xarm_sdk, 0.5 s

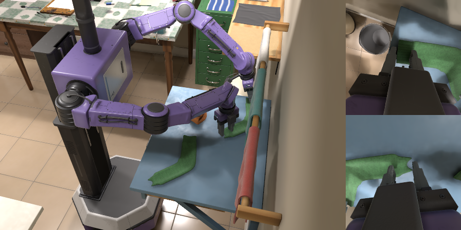R 583 46 806, 5 0 -100, -71 -70 -3, 40. L 672 290 809, 30 1 -95, 14 -99 3, 32. Base. Camera 648 -963 1865, -21 69 -70, 97 26 -3
right.set_servo_cartesian([582.9, 45.5, 806.2, -178.1, -2.2, -45.3])
right.set_gripper_position(363)
left.set_servo_cartesian([671.8, 289.8, 809.2, 177.9, -17.2, 8.5])
left.set_gripper_position(289)
base.move(0.0, 0.0, 0.0)

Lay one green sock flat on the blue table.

right.set_servo_cartesian([582.8, 45.9, 793.5, -178.0, -2.2, -45.3])
left.set_servo_cartesian([673.2, 288.9, 796.2, 177.9, -17.1, 8.5])
